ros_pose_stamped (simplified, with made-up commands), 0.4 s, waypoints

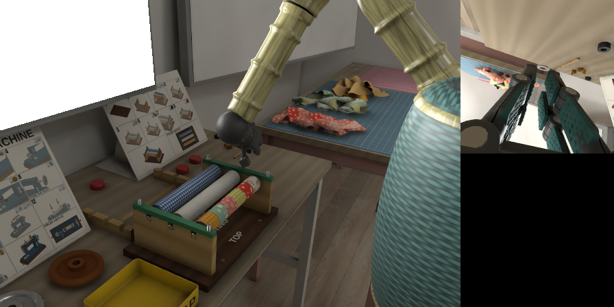R 632 -159 892, 21 -82 -53, 97 25 0, 14. Base. Camera 19 851 1394, 52 -75 -41, -81 -58 4
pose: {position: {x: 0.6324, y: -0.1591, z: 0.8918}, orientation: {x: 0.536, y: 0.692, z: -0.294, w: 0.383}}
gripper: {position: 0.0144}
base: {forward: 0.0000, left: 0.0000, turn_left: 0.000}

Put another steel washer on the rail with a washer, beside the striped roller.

pose: {position: {x: 0.5408, y: -0.0857, z: 0.9302}, orientation: {x: 0.524, y: 0.702, z: -0.288, w: 0.387}}
gripper: {position: 0.0124}
